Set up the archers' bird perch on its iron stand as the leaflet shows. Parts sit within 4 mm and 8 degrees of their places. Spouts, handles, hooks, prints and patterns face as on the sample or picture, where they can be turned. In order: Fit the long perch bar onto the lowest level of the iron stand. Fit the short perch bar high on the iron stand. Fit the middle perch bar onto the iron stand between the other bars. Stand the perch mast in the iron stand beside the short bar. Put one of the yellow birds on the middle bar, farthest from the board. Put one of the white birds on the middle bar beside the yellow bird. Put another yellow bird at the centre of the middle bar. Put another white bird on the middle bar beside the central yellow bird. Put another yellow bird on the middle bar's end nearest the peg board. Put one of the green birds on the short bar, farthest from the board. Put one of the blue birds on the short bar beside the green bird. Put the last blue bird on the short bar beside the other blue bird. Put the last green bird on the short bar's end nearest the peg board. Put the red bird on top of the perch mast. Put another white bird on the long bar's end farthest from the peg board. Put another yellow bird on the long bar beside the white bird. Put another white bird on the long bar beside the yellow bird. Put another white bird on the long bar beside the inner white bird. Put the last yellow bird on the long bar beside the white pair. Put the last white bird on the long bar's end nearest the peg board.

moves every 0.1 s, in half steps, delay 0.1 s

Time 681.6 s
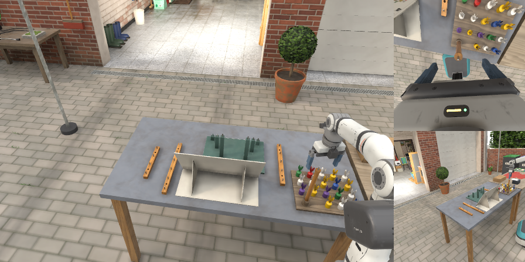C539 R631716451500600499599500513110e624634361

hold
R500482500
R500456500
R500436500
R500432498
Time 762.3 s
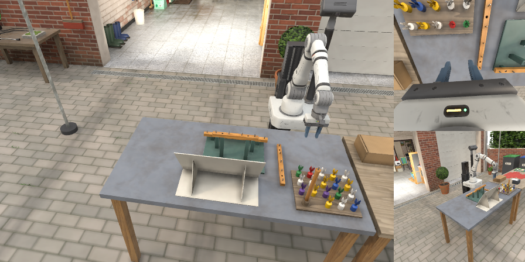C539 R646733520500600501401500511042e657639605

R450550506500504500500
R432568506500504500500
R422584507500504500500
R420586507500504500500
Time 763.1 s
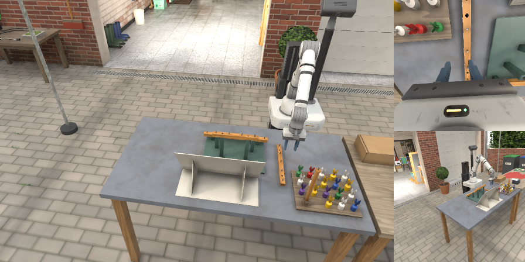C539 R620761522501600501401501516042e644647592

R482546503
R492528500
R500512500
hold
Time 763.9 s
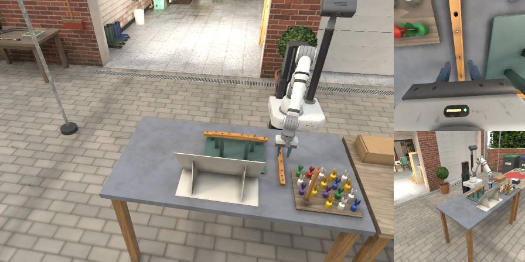C539 R617772523500600500401500516042e641650588

R500564500502502500500
R500564500
R500552500500500500500
R500536500
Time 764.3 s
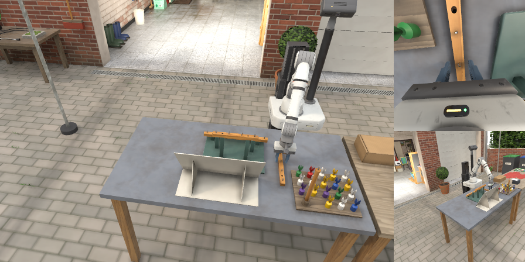C539 R617783523500600501401500517042e639655582

R500516500
hold
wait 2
R500498502500500500472
hold
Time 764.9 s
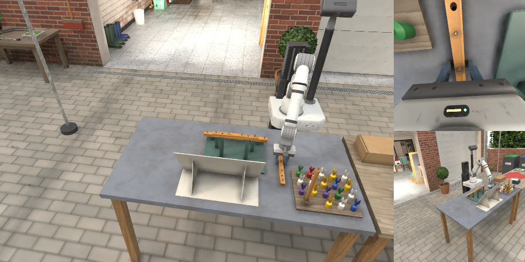C539 R617785523500600501401500517042e638656581

R500500500
hold
hold
R500500500
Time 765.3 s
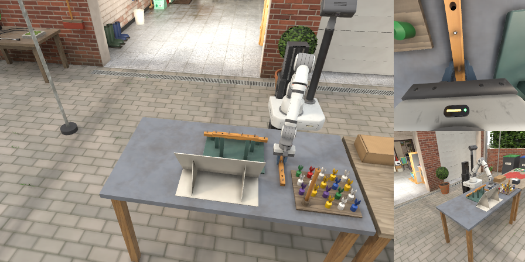C539 R617785523500600501401500517023e638656581

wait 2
R500498500
R500492500
R500478500
R500456500
R498430502500496500500
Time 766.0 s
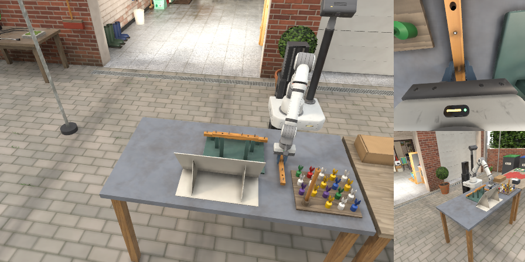C539 R616780523500600501401500517023e639654583

R492404504500490500500
R486396506500482500500
R478402511500472500500
R470414513500466500500
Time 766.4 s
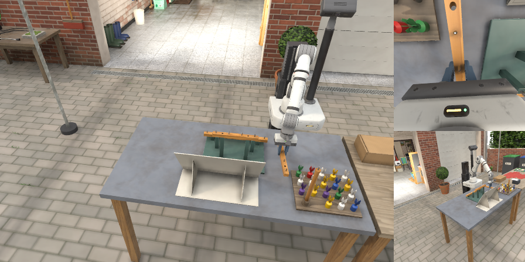C539 R614762524500600501400500505023e642647593

R463424517502462500500
R457432519500462500500
R451440522500460500500
R445446524500460500500
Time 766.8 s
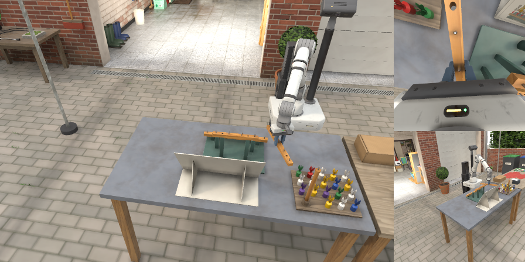C539 R606748528501600501402501478023e641643601

R441452526500462502500
R439456528500462502500
R437458530500462500500
R435460530502462500500
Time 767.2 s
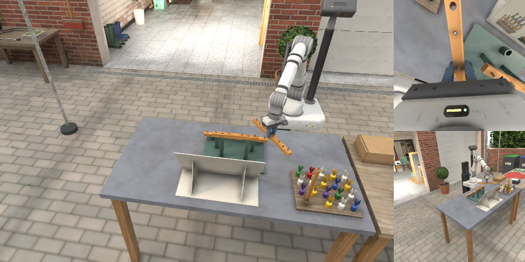C539 R592738534501600501413501450023e639642605

R435462528500462500500
R437460528500460502500
R435460530500460502500
R435460530500462502500
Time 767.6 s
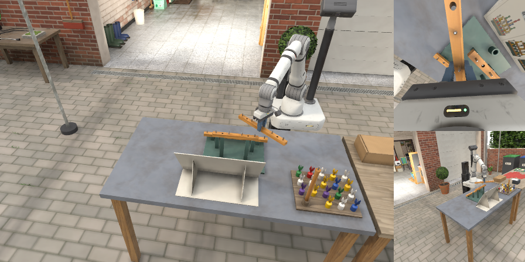C539 R579731540500600501430501428023e635641608

R435462530500462500500
R435464530500462500500
R433468530500462500500
R431480530502462500500
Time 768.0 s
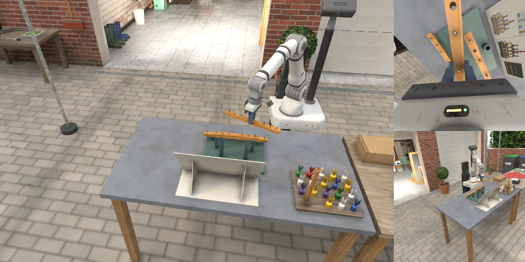C539 R566724546500600500451500413023e631642610

R429496532502460502500
R437522528500460502500
R451550524500462500500
R466576515500470500500
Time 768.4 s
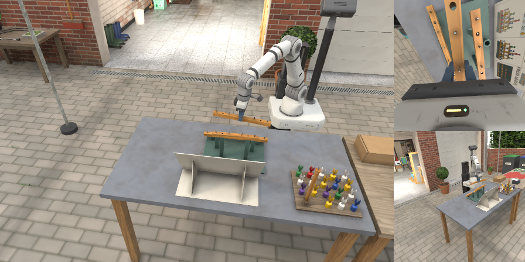C539 R555728551500600501474501404023e624645610

R480598509500480500500
R492596504500490500500
R498582502
R500556500
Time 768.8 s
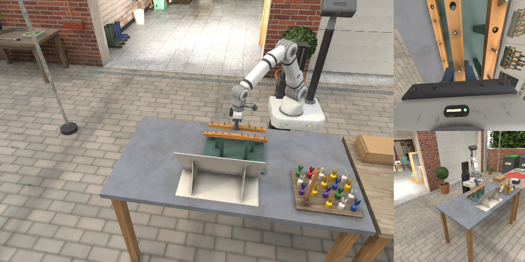C539 R553746553500600501483501401023e618649606

R502534500
R502514500
hold
hold
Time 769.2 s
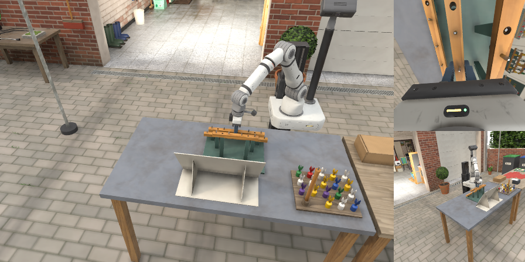C539 R553751553500600501483501402023e617650605

hold
R498510500
R496522498500498500500
R496528500
R498522500
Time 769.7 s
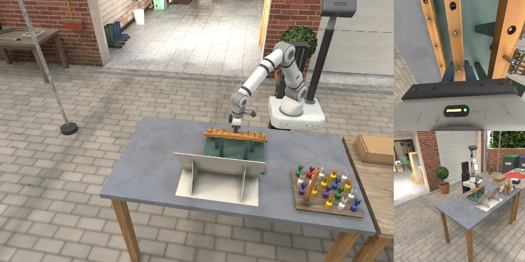C539 R552755552500600501484501401023e616651604

R500518500
R500516500
R500514500
R500510500
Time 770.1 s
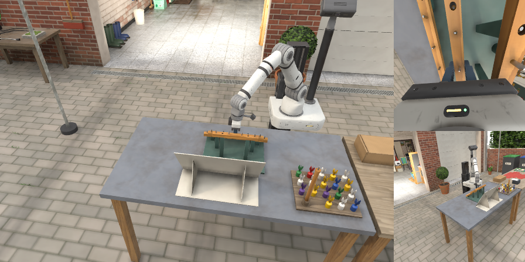C539 R552759552500600501484501401023e615652603

R502506500
hold
hold
hold
R500500500500500500518
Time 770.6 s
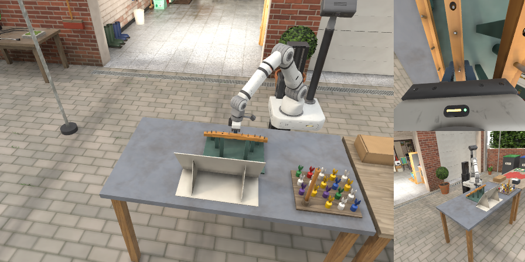C539 R552759552500600501483501401023e615652603

hold
hold
hold
hold
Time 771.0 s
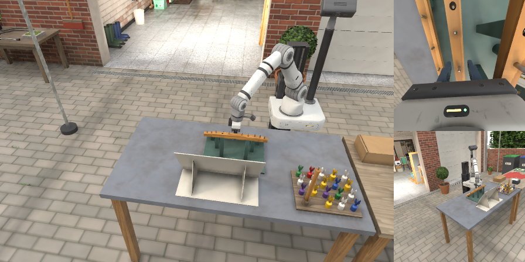C539 R552759552500600501483501401041e615652603

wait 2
R500498502
R500490500
R500472500
R502450498
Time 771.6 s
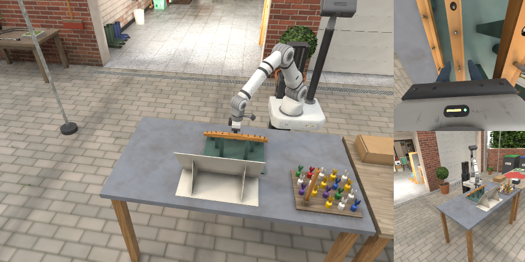C539 R552756552500600501483501401041e615652604

R506424494500506498500
R514402486500514496500
R525398471498524492500
R537404457496532490500
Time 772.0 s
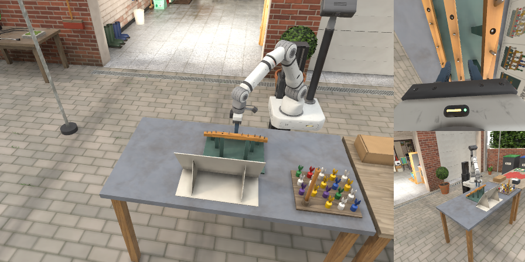C539 R555740549503600500475501403041e620648606

R548420442496536490500
R556432432496536490500
R564444424496534488500
R563454420496534488500
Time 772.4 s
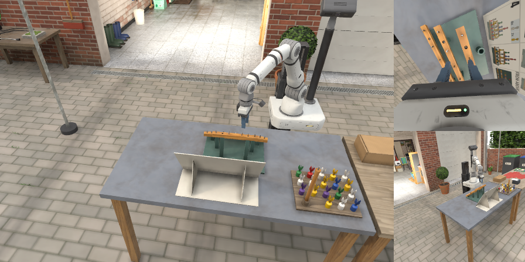C539 R567724534510599495450501414041e624647604

R565464418494536490500
R567470416494536490500
R569472416492536490500
R569474414492536492500
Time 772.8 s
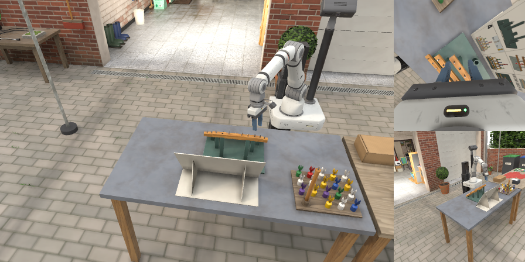C539 R578718519513599489432501427041e628648599

R569476414490536492500
R569476414490534492500
R565478414490534492500
R567476412490536494500
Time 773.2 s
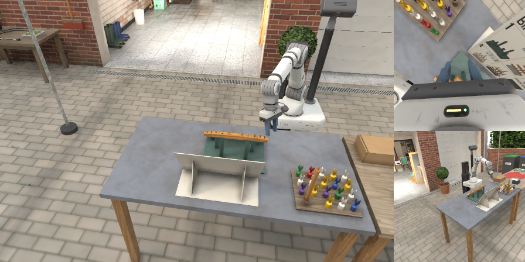C539 R593713500514597478415500448041e632649594

R567474412490536494500
R567474414490536494500
R565476414488534496500
R565476414488534496500
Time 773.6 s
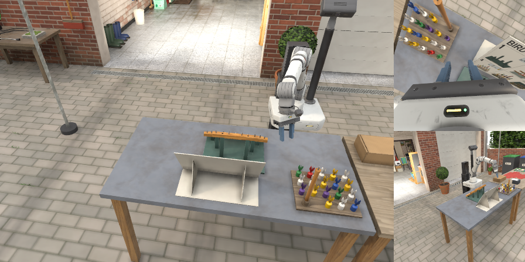C539 R605709484510595470405500468041e637652587

R565474414488536496500
R565476412488536496500
R567478412488536498500
R567484414488534498500
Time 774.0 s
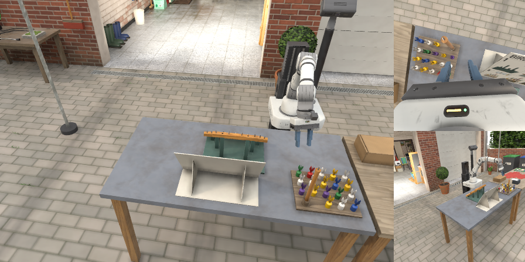C539 R618704467503592461400500492041e643656579

R563502416488534500500
R556522424488534500500
R538540449492526500500
R517548475494516500500
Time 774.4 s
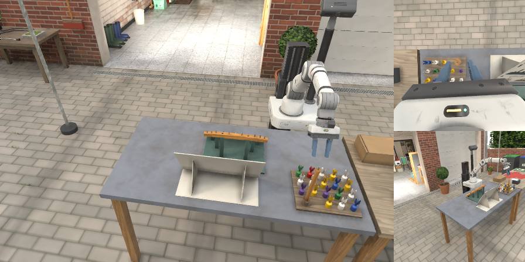C539 R629709451493589455401500515041e649664570

R504538494
R502522500
R500508500
hold
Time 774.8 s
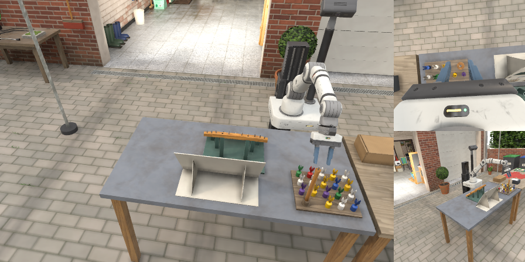C539 R629714451492589454401500517041e650663570

hold
hold
R498522502
R498546502
R498564502
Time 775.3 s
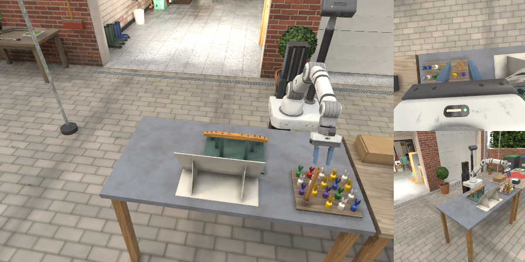C539 R629716451492589454401500517041e650663570

R500562500
R500550500
R500534500
R500518502
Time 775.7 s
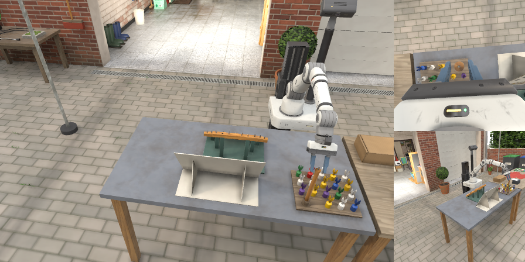C539 R629727451492589454401500517041e649664569

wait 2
R500498500
hold
R500500500500500500472
R500500500
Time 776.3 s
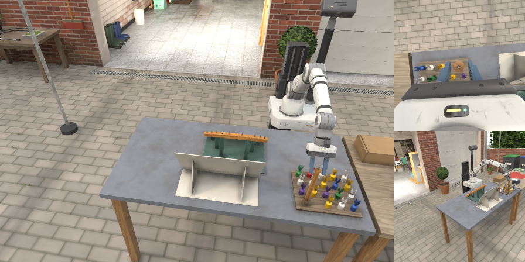C539 R629729451492589454401500517041e649664569

hold
hold
hold
hold
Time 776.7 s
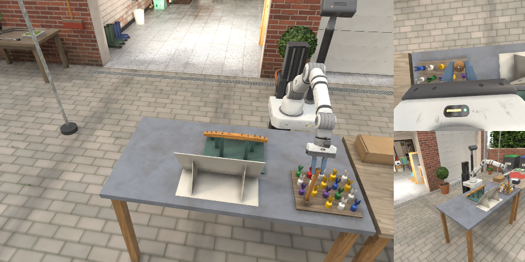C539 R629729451492589454401500517023e649664569

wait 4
R500496500
R500492502
R500476502
R500456502
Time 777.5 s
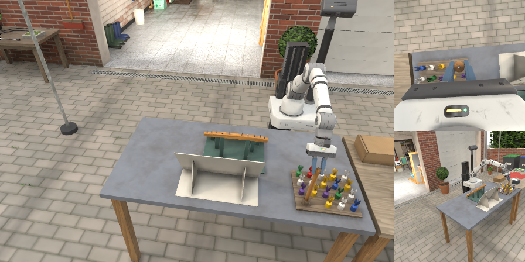C539 R629727451492589455401500517023e649664570

R500428500
R500404500
R492388506
R482386515
